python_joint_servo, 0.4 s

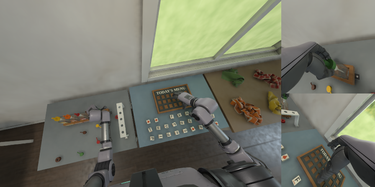R joints -27 42 131 36 -58 1, 350 -330 1092, 0 0 -100, 91 42 0, 96, tips 15 -12 123, 26 105 124, 5 106 125, -16 106 122, -40 102 103. L joints -2 -2 87 -29 -58 49, 451 323 953, -1 0 -100, -77 -64 1, 30, tips 15 -23 124, 22 -69 125, 5 -68 125, -12 -41 59, -27 -38 55. Torso joints 702. Base. Camera 215 -11 1789, 35 -7 -93, -20 -98 0
right.servo_j([-0.478, 0.727, 2.290, 0.621, -1.017, 0.023])
right.gripper.move(0.096)
right.move_thumb(0.015, -0.012, 0.123)
right.move_index(0.026, 0.105, 0.124)
right.move_middle(0.005, 0.106, 0.125)
right.move_ring(-0.016, 0.106, 0.122)
right.move_little(-0.040, 0.102, 0.103)
left.servo_j([-0.040, -0.029, 1.516, -0.506, -1.017, 0.854])
left.gripper.move(0.030)
left.move_thumb(0.015, -0.023, 0.124)
left.move_index(0.022, -0.069, 0.125)
left.move_middle(0.005, -0.068, 0.125)
left.move_ring(-0.012, -0.041, 0.059)
left.move_little(-0.027, -0.038, 0.055)
torso.move(0.702)
base.move(0.000, 0.000, 0.000)

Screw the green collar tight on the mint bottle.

right.servo_j([-0.478, 0.726, 2.290, 0.619, -1.018, 0.022])
left.servo_j([-0.069, 0.238, 1.647, 0.433, -0.964, -0.332])
left.gripper.move(0.015)
left.move_thumb(0.017, -0.047, 0.117)
left.move_index(0.021, -0.057, 0.122)
left.move_middle(0.005, -0.057, 0.121)
left.move_ring(-0.012, -0.042, 0.056)
left.move_little(-0.027, -0.039, 0.052)
